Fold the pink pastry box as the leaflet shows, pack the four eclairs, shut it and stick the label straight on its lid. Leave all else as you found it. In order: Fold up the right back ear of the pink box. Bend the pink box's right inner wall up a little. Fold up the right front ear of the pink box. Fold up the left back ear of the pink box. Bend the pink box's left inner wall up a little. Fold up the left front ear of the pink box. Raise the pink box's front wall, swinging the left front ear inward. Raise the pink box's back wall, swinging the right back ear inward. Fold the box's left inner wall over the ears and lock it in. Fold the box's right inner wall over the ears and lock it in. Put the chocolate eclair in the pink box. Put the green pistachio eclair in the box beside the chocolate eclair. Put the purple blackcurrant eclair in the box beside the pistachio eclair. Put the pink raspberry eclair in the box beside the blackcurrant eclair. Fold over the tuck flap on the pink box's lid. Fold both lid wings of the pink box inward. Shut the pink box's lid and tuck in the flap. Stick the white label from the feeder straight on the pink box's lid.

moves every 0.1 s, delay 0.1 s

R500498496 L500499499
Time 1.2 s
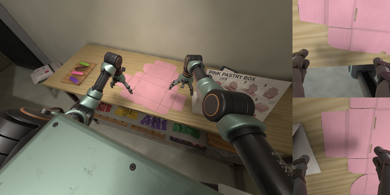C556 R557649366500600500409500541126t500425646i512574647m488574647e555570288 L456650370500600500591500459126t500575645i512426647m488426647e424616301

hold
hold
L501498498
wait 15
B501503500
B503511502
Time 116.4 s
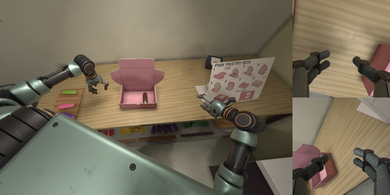C556 R575629332475559577561571465049t500466646i512532646m488532646e561630221 L418645368496599510592499539045t500532646i512470646m488470646e380581294

L481499539499481500500
L483500541499481501500
L481500536499481501500
L477500528499481501500
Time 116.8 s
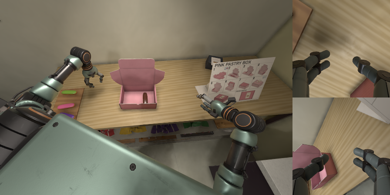C556 R575629331475559577561571465049t500466646i512532646m488532646e561630221 L409646384494600507577500563045t500532646i512470646m488470646e395594304

L471501516500481502500
L464502506500481502500i500499500m500499500
L457502496500481502500
L453503489500481502500
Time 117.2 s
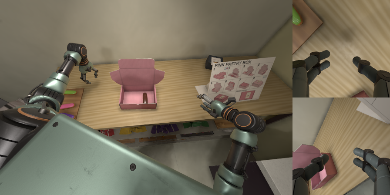C556 R575629331475559577561571465049t500466646i512532646m488532646e561630221 L395647390492600504557502582046t500532646i512469646m488469646e396592308

L450504484500481502500
L448504482500480502500
L449503482500480502500
L449503482500481502500
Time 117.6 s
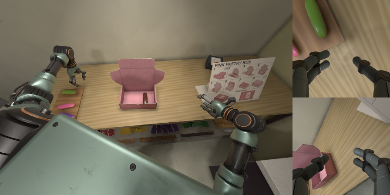C556 R575629331475559577561571465049t500466646i512532646m488532646e561630221 L374649384489599500531503595046t500532646i512469646m488469646e389585304

L450504483500481502500
L450504483500481503500
L467502488500487502500
L486499493
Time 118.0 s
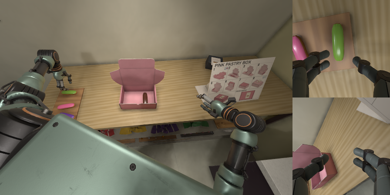C556 R575629331475559577561571465049t500466646i512532646m488532646e561630221 L354651378486599497505504600046t500532646i512469646m488469646e387582305

hold
hold
hold
hold
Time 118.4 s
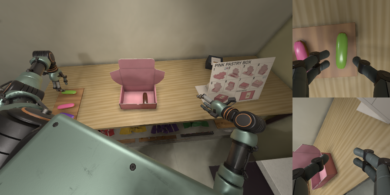C556 R575629331475559577561571465049t500466646i512532646m488532646e561630221 L352651377486599496503504600046t500532646i512469646m488469646e387582305

hold
L502498499
hold
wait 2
L500515497501500500500
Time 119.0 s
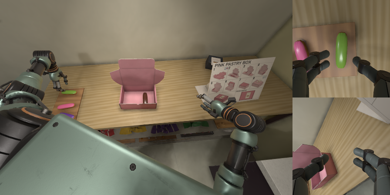C556 R575629331475559577561571465049t500466646i512532646m488532646e561630221 L352651377486599496503504600046t500532646i512469646m488469646e387582305

L499530497501499500500
L499533497
L500525499
L500519498
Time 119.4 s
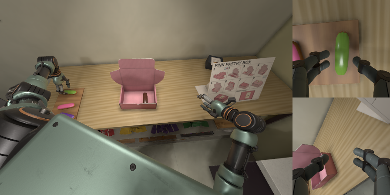C556 R575629331475559577561571465049t500466646i512532646m488532646e561630221 L352662377486599497502504600046t500532646i512469646m488469646e393586308

L501516498
L501509498501500501500
hold
Lt500495500i500505500m500504500
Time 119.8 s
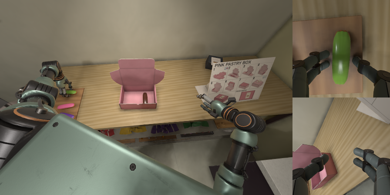C556 R575629331475559577561571465049t500466646i512532646m488532646e561630221 L351667377486599498502502600045t500531645i512469646m488469646e395587310

Lt500495500
hold
Lt500495500i500505500m500504500
Lt500495500i500505500m500504500
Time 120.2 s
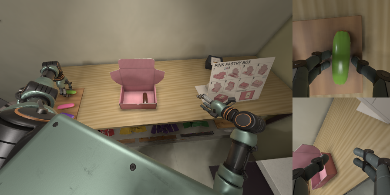C556 R575629332475559577561571465049t500466646i512532646m488532646e561630221 L351667377486599498502502600039t500529645i512473646m488471646e395587310

Lt500495500m500504500
Lt500495500i500505500m500504500
Lt500499500i500499500m500504501
Li500499500m500504501
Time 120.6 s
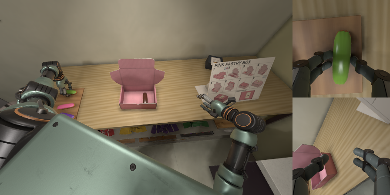C556 R575629332475559577561571465049t500466646i512532646m488532646e561630221 L352667377486599498502502600033t500526646i512477647m488474646e395587310

L500502497m500504501
Lt500498499i500501500m500501500
Lt500494498i500504499m500502499
Lt500491498i500506499m500504499
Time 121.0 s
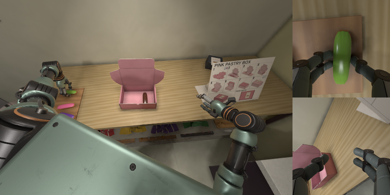C556 R575629332475559577561571465049t500466646i512532646m488532646e561630222 L351667377486599498502503600033t500527646i512476647m488476647e395587311

Lt500492498
hold
hold
L500498498
L500492498
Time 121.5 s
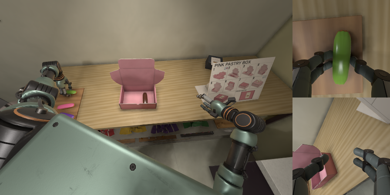C556 R575629332475559577561571465049t500466646i512532646m488532646e561630221 L351667377486599498502503600031t500525645i512477647m488476646e395587311

L500483498
L500475498
L501468498
L501460498
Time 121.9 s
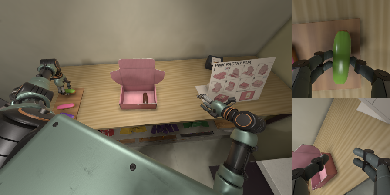C556 R575629331475559577561571465049t500466646i512532646m488532646e562630221 L352661377486599497502503600031t500524645i512477647m488476647e390585305

L501464499
L501482498
hold
hold
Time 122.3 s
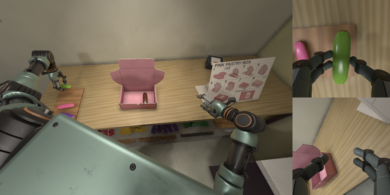C556 R575629331475559577561571465049t500466646i512532646m488532646e561630221 L352650377486599498502503600031t500524645i512477647m488476647e385580303

hold
L515496496500508499500
L531495493501516498500
L538495490501520498500
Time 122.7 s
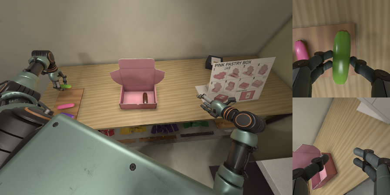C556 R575629331475559577561571465049t500466646i512532646m488532646e562630221 L356650376486599498509503600031t500524645i512477647m488476647e381578299

L540495490501520498500
L539495491501520498500
L537495492500519498500
L537495492499518498500
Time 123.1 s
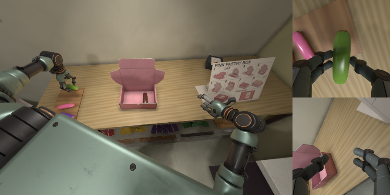C556 R575629332475559577561571465049t500466646i512532646m488532646e562630221 L371648373488599503537501593031t500524645i512477647m488476647e375563296

L538495492497519499500t500495499i500505498m500505498e500488503
L539495491497520499500e500506499
L539495491498520499500e500512498
L538495491499520500500e500505498
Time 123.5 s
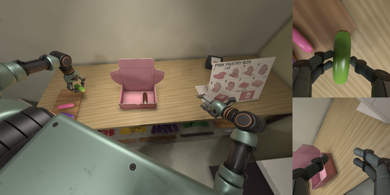C556 R575629331475559577561571465049t500466646i512532646m488532646e561630221 L387647370490600503561504579031t500525645i512478646m488477646e375560296

L538495491500519500500e500506499
L538494491502520500500
L538495491502520500500
L532496492502517499500
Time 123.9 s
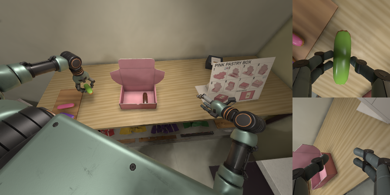C556 R575629331475559577561571465049t500466646i512532646m488532646e561630221 L403645367491599506582504558031t500525646i512478646m488477646e375560296

L525497494503512498500
L519496494503510499500
L519497494503510499500
L519497495503510499500
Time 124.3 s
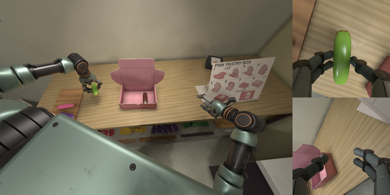C556 R575629331475559577561571465049t500466646i512532646m488532646e561630221 L413645365494599511591501542031t500525646i512478646m488477646e375559297

L519497495503510499500
L519497495503510499500
L519497494503510499500
L524497494502511499500
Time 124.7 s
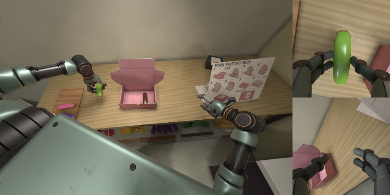C556 R575629331475559577561571465049t500466646i512532646m488532646e561630221 L421644364497599516596498528031t500525646i512478646m488477646e375563295

L530497494502513500500
L535497494502513500500
L538497495502512501500
L544498495502510500500
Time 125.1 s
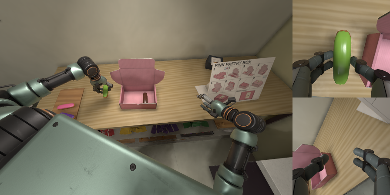C556 R575629331475559577561571465049t500466646i512532646m488532646e561630221 L434643362501598519599497511031t500525646i512478646m488477646e383590291

L548499497502508499500
L551500498501505498500
L554501498501502498500
L556501499500501497500
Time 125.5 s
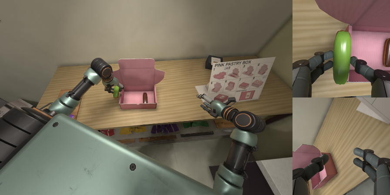C556 R575629332475559577561571465049t500466646i512532646m488532646e561630221 L454643362504598521600495500031t500525646i512478646m488477646e410616290

L556504499
L553513500499500499500
L544525500498499501500
L525539500496499504500
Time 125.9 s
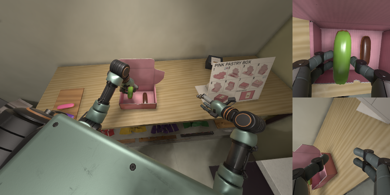C556 R575629331475559577561571465049t500466646i512532646m488532646e561630221 L476647362507598519600493500031t500525646i512478646m488477646e441626287

L509548500495499505500
L500544501497499504500
L501533500
L510517499
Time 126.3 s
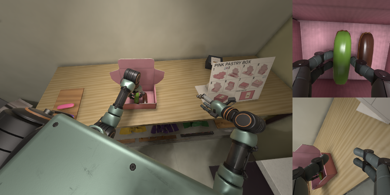C556 R575629331475559577561571465049t500466646i512532646m488532646e561630221 L480666362500599514600500502031t500525646i512478646m488477646e448627284

L520505499
L524499500
L521499500t500496499i500503500m500502500
L512499499t500499500i500501500m500501500
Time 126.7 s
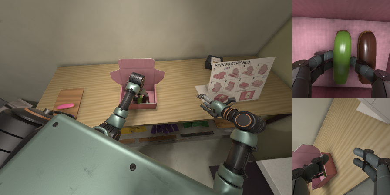C556 R575629331475559577561571465049t500466646i512532646m488532646e561630221 L488669363500599514600499502031t500525646i512478646m488477646e457626283

L503499499t500501500i500499500m500499500
Lt500503500i500498500m500498500
Lt500504500i500496500m500497500
Lt500503500m500497500
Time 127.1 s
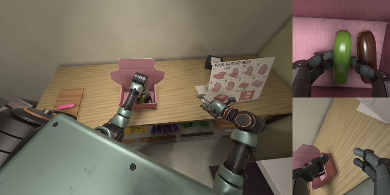C556 R575629331475559577561571465049t500466646i512532646m488532646e561630221 L490669362500599514600499502035t500527646i512476646m488475646e458626283

Lm500499500
hold
hold
hold
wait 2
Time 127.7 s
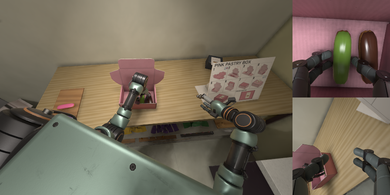C556 R575629331475559577561571465049t500466646i512532646m488532646e561630221 L490669362500599514600499502039t500530646i512473647m488473646e457626283

L499499499
L498500500
Li500499500
Lm500499500
L500499499
hold
L500488499m500498501
